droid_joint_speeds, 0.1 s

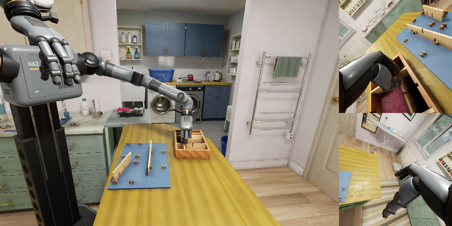R joints 60 73 -22 111 -107 96 -137, 515 -188 1318, 0 0 -100, 100 0 0, 96, tips 17 -13 122, 29 106 123, 6 107 125, -18 107 121. L joints 41 63 -49 67 110 -57 -66, 604 391 931, -1 3 -100, -49 87 3, 14, tips 17 -31 123, 25 -62 125, 6 -62 124, -13 -40 67. Torso joints 789. Base. Camera 960 -423 1363, -46 84 -30, 87 49 2

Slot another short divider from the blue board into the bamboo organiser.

[-0.01, 0.01, 0.01, 0.01, 0.00, 0.00, 0.00, 0.00, 0.000, 0.000, 0.000, 0.000, 0.000, 0.000, 0.000, 0.000, 0.000, 0.000, 0.000, 0.000, 0.00, 0.08, 0.02, 0.11, 0.00, -0.02, 0.08, 0.84, 0.000, 0.000, 0.000, 0.000, 0.000, 0.000, 0.000, 0.000, 0.000, 0.000, 0.000, 0.000, 0.001, 0.000, 0.000, 0.00]
